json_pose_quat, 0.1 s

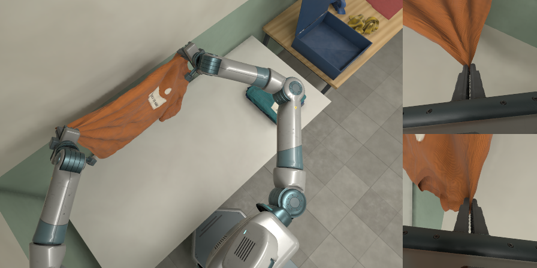R 838 -374 1478, 82 -7 -57, 57 12 81, 5. L 838 225 1533, 82 0 -57, -29 86 -41, 4. Base. Camera 220 53 2425, 26 -23 -94, -67 -74 -1
{"right": {"position": [0.838, -0.374, 1.478], "rotation": [0.368, 0.602, 0.650, 0.284], "gripper": 0.005}, "left": {"position": [0.838, 0.225, 1.533], "rotation": [0.445, -0.230, 0.857, -0.121], "gripper": 0.004}, "base": [0.000, 0.000, 0.000]}

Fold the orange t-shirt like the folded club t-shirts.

{"right": {"position": [0.869, -0.383, 1.460], "rotation": [0.383, 0.595, 0.641, 0.297], "gripper": 0.007}, "left": {"position": [0.870, 0.215, 1.522], "rotation": [0.459, -0.228, 0.849, -0.125], "gripper": 0.000}}
